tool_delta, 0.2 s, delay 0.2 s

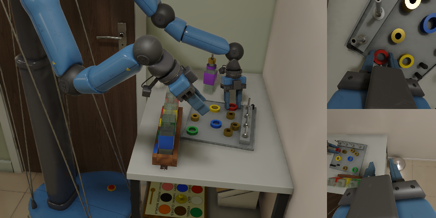R 116 516 828, 66 74 8, 12 0 -99, 42. L 307 781 1254, 5 97 -25, -98 0 -20, 40. Base. Camera 807, 1 54 84, 100 -2 0

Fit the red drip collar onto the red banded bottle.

R500500500 L509508471501500497491 B500500500
